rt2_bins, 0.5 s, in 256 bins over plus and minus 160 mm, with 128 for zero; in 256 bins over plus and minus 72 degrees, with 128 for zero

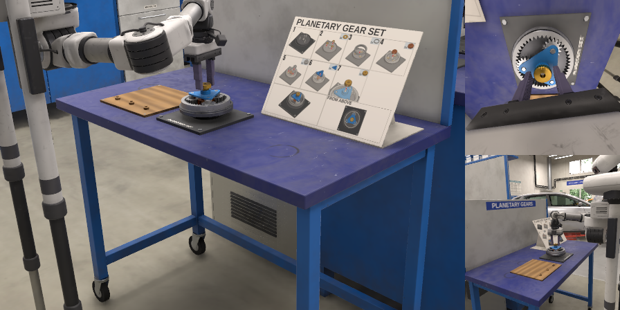R 607 -136 106, 1 -1 -100, -96 -29 0, 42. Base. Camera -322 -1540 549, 55 75 -37, 80 -60 -4

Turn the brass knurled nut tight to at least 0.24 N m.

0 128 128 128 128 129 182 159 128 128 128
